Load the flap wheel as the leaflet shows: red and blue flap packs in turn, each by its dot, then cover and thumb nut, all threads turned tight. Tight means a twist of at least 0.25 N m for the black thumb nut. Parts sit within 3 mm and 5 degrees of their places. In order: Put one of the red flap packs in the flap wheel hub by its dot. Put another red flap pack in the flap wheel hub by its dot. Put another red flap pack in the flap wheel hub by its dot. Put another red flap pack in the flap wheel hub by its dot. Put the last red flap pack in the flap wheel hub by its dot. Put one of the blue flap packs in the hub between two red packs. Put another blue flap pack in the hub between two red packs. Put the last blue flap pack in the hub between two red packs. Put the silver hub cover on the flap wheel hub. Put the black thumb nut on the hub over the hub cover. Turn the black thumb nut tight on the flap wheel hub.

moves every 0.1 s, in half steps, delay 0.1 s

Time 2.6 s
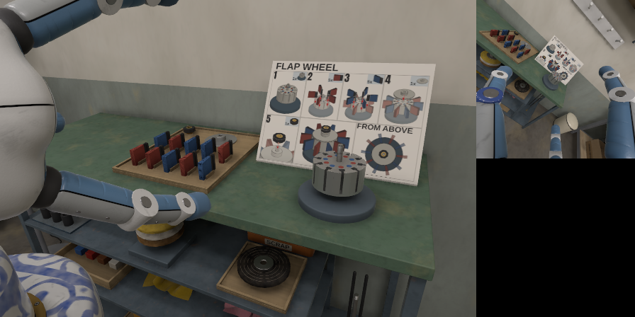C525 R484517308534525591594483469142t500418647i571541647m429541647e412457297

hold
B503501498
B509502494
B518504488
B527507483
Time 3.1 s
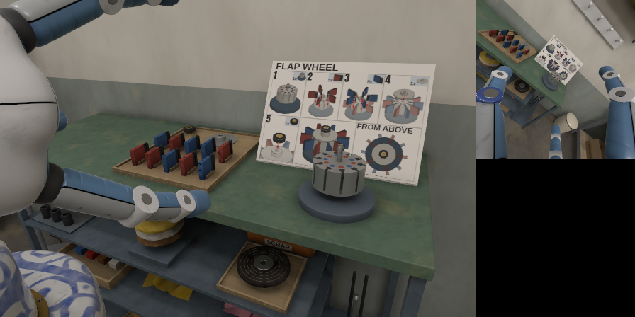C525 R485517311536525590593483468142t500418647i571541647m429541647e412457301

B535509478
B542509473
B547510469
B550511468
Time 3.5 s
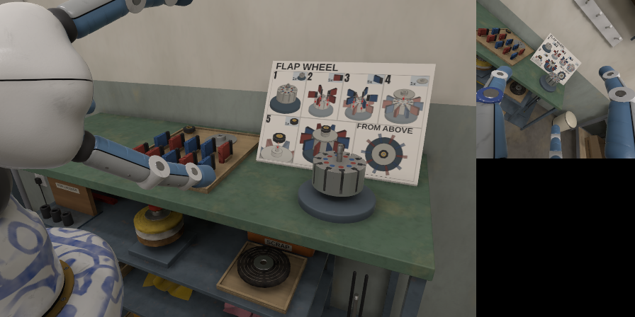C525 R486517324542525587590483461142t500418647i571541647m429541647e412457320

B551512468
B550512468
B547511469
B543509472
